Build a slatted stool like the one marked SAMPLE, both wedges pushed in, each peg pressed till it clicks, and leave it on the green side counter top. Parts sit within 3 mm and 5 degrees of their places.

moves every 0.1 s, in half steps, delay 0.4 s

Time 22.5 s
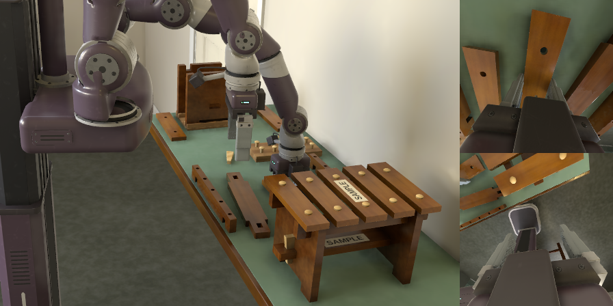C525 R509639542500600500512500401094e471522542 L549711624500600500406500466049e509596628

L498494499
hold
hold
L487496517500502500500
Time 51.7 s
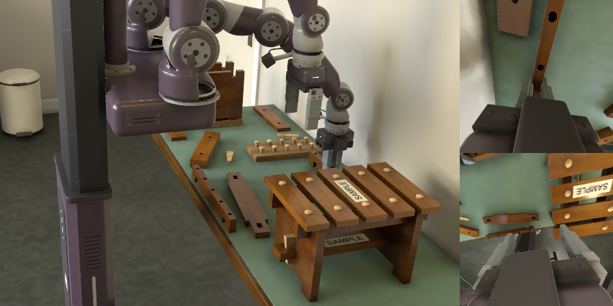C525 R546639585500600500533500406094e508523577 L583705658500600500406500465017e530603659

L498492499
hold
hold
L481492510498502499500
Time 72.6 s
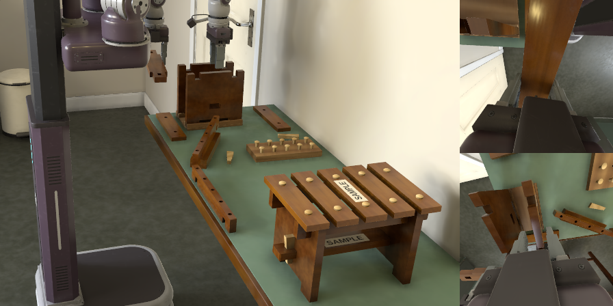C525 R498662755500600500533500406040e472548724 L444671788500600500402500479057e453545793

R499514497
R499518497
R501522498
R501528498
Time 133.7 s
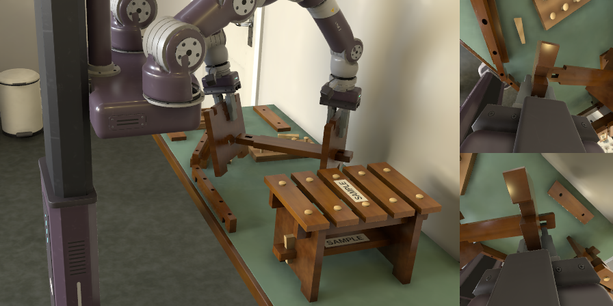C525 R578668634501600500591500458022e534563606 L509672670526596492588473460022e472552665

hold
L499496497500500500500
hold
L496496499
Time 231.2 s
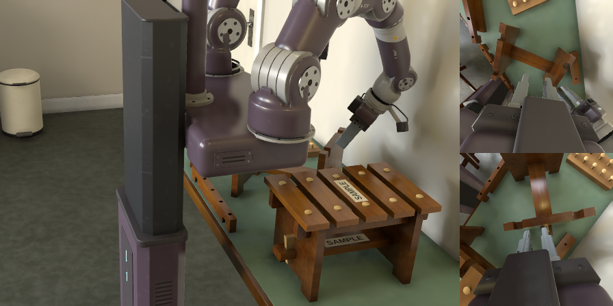C525 R578664618455587521543500591023e573564574 L556638647499600500598501479032e525521631

hold
hold
hold
B498502500
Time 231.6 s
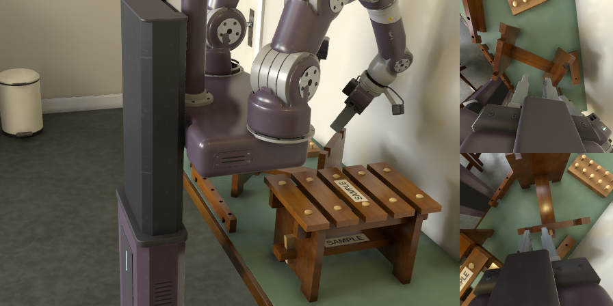C525 R574655617455587520542501591023e567554570 L556638647499600500598501479032e525521631

B493509500
B485519499
R492498504 B477529499
B470537499
B465544499
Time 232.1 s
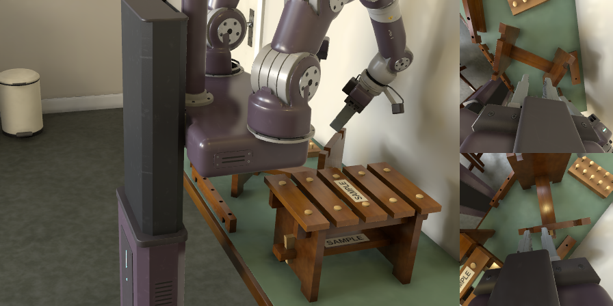C525 R574654617455587520542501591023e567554570 L556638647499600500598501479032e524521631

B462548499
B461550499
B461549499
B462547499
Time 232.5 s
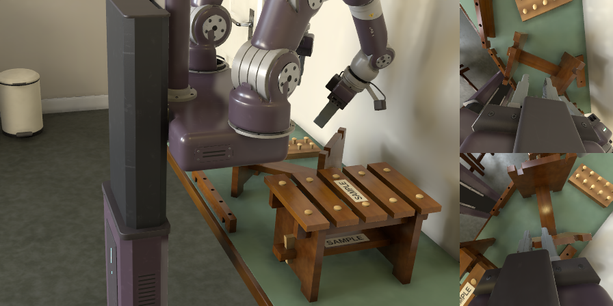C525 R562654624454587520542501591023e554553578 L544638654499600500598501479032e512521639

B466542499
B471536499
B478528499
B486519499
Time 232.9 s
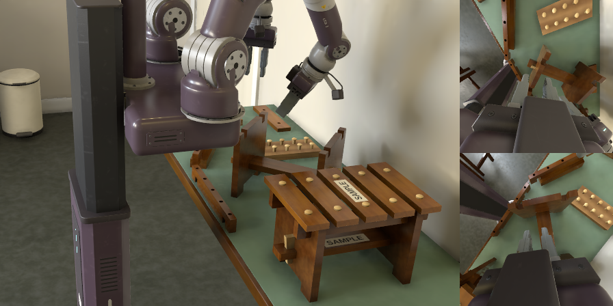C525 R539654639455587520542501591023e532554592 L522638669499600500598501478032e490521653

B493508500
hold
hold
hold
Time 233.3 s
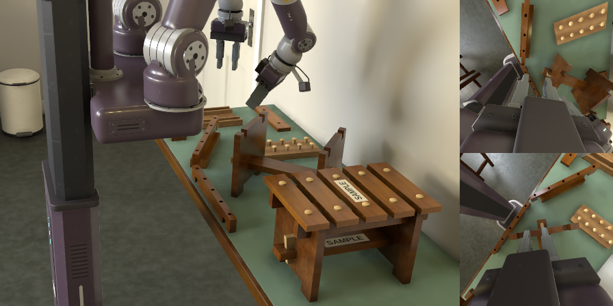C525 R521654649455587520543501590023e515554603 L504638680500600500598500478032e473521664

hold
hold
hold
hold
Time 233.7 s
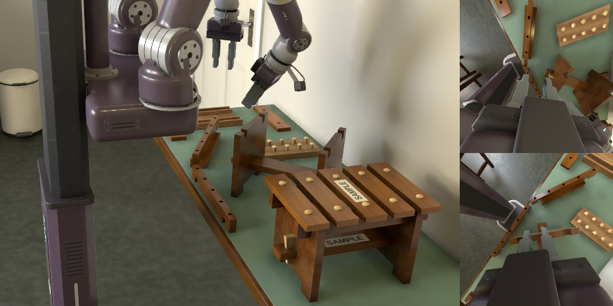C525 R520654650455587521543501590023e513554604 L503638681499600500598501478032e471521665

hold
L497516503500500500504
L491540514
L485566524501498498500
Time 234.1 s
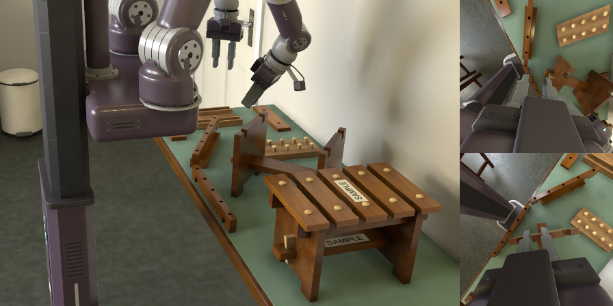C525 R520654651455587520543501590023e513554604 L502638681500600500598500478032e471521665

L482586532
L478602537501498498500
L476610540
L476610540501498498500
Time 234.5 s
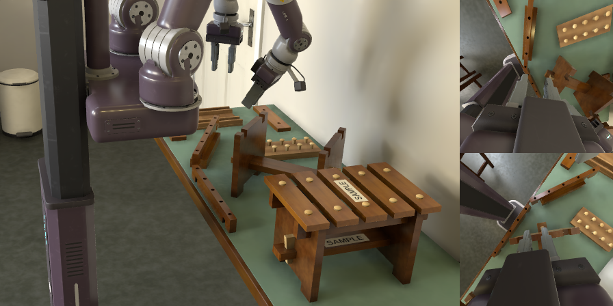C525 R520654650455587521543501590023e513554604 L502642683499600500598501478036e474523668

L477604538501496498500
L481592534
L485578529
L488558521
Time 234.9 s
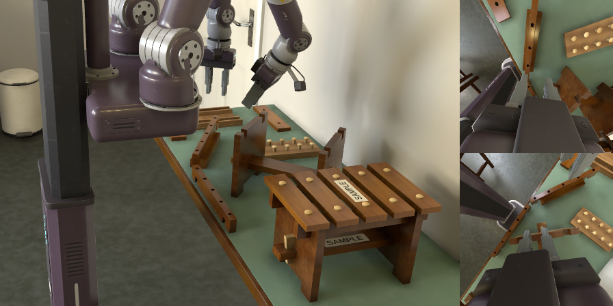C525 R520654650455587521543501590023e513554604 L498664691500600500598500479036e487538683

L491540514
L496520505502498501500
hold
hold
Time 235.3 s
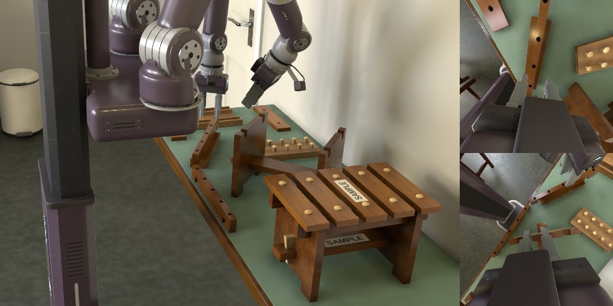C525 R520654651455587521543501590023e513554604 L494685699500600499598500481036e492558697

hold
L498498499
hold
hold
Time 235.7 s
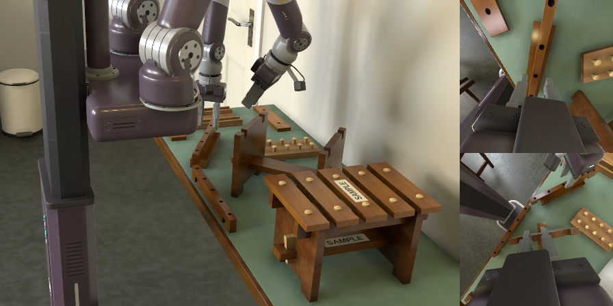C525 R520654650455587520543501590023e513554604 L493691701500600500598500482036e493564700

hold
hold
hold
hold
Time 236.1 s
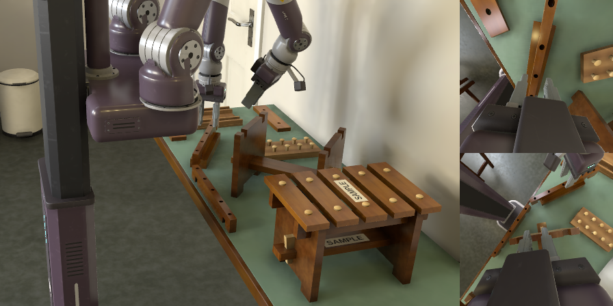C525 R520654650455587520543501590023e513554604 L493691701500600500598500482036e492564701

L498514495501500498500
L496532494
L498538495
Re500502500 L499536497e514538514
L499530497
L499522497
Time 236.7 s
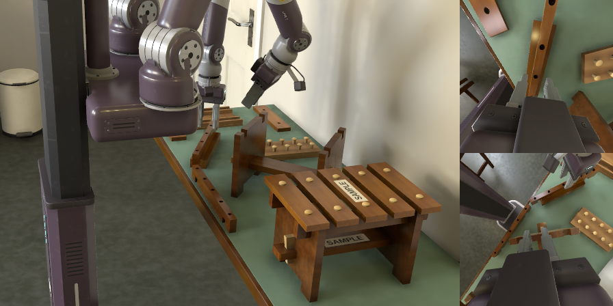C525 R520654650455587520543501590023e513554604 L493693701500600500598500482036e493565701

L499510497
hold
hold
L499498497500500500464
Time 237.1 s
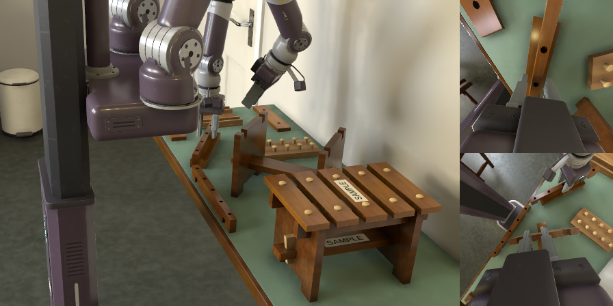C525 R520654650455587520543501590023e513554604 L493701701500600500598500482036e495573703

hold
hold
hold
L498496499
L498486499
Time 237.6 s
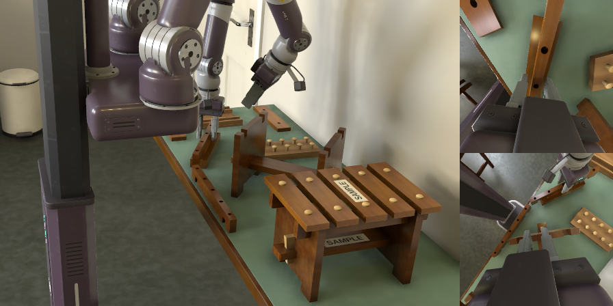C525 R520654650455587520543501590023e513554604 L493702701500600500598500482036e496575704

L499474497
L499464497
L501460498
L499464497
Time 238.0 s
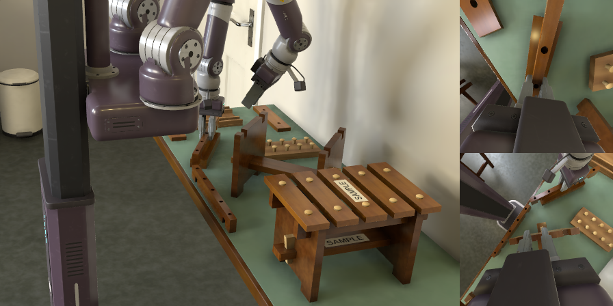C525 R520654650455587520543501590023e513554604 L492701701500600500598500482018e495575704

L499472497
L499484497
hold
hold
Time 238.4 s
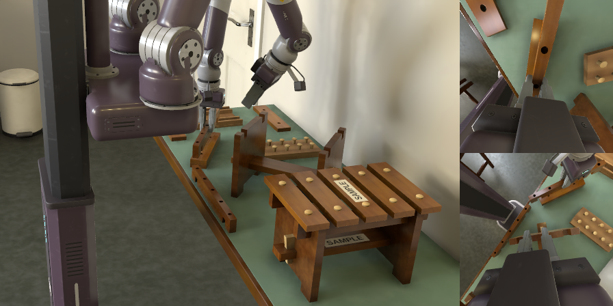C525 R520654650455587520543501590023e513554604 L493694701500600500598500482018e494568702

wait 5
R507498481499500497500 L505482487500510500500
R518498462496500492500 L513462477500522500500
R529500438496500488500 L522440463502534501500
R539500418493500485500 L529422451500544500500
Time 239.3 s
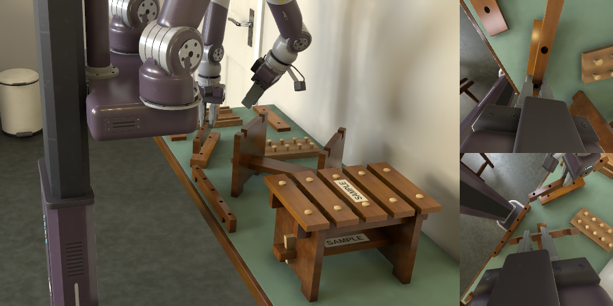C525 R520654650455587520543501590023e513554604 L493692701500600500598500482018e493565701

R549500403492500482500 L535410445500552500500
R554500394491500479500 L541404443500558500500
R555500392489500477500 L543408435500560500500
R557500393488498476500 L547418430500562500500
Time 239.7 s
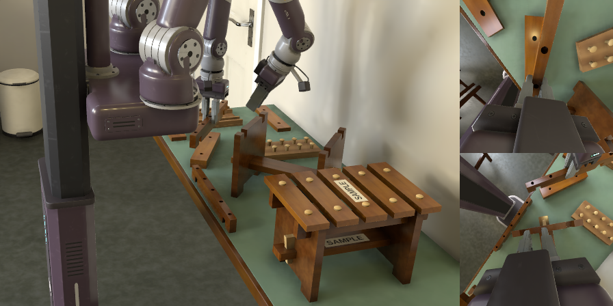C525 R524654644459589519543500590023e513551600 L496685697500600501595500467018e495557695

R557500393487498478500 L553438420500562500500
R557498393489500479500 L561456412497562501500
R556498395489500479500 L568474404497562501500
R553500398489500479500 L572488399498562499500
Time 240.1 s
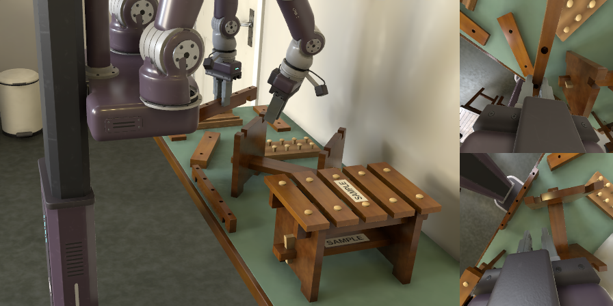C525 R535654622472595514543499590023e514546590 L504665684501600501573500432018e492539677

R545500412490500481500 L570500398498560499500
R535498430491500484500 L569506400496560499500
R525496450492500488500 L569512402496558499500
R516496468495500492500 L566514407497556497500
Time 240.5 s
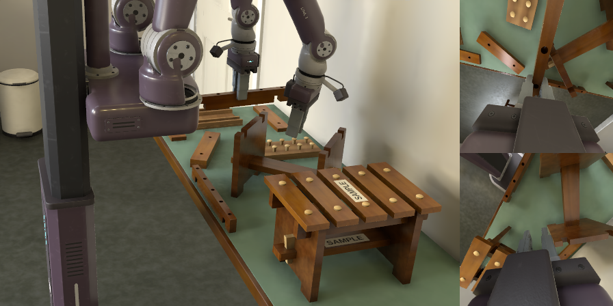C525 R547654600487599507543499590023e514543580 L517655665500600501535501406018e492533660

R508498484 L557514417499550497500
L547512432498540499500
R498498499 L533508451496528500500
R497498501498500499500 L520506469494518500500
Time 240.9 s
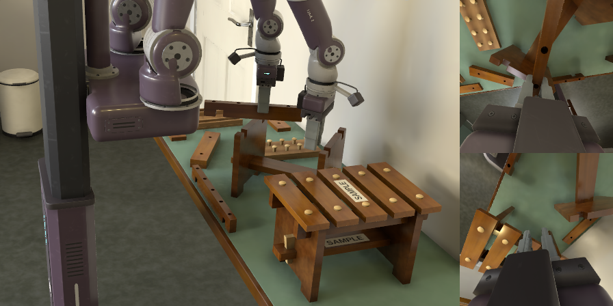C525 R555654584498600502543499590023e515542573 L532656643499600500491500400018e499538646

L510502485494510498500
hold
hold
hold
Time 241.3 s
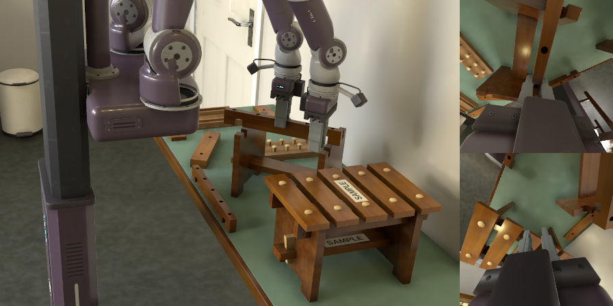C525 R556654582499600501543500590023e515542572 L542659628499600500462499408018e504545637

hold
hold
L499498504
R495498502 L498498506
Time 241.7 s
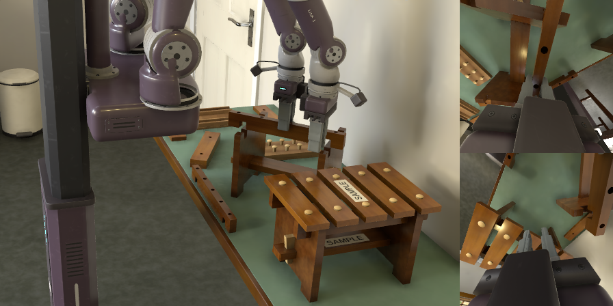C525 R556654582500600500543500590023e515542572 L543660626500600497458497409018e504546637

hold
hold
R497498501
hold
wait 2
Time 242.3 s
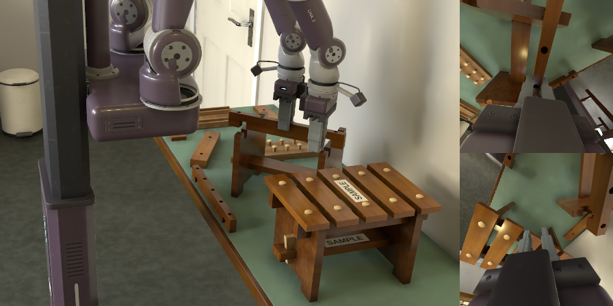C525 R556654582500600500543500590023e514542573 L544660626500600497458497409018e504546637

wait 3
L496498499
L495502496503500499500
L496504494
L496504494503498499500
L497506497
L496508499
L497508501
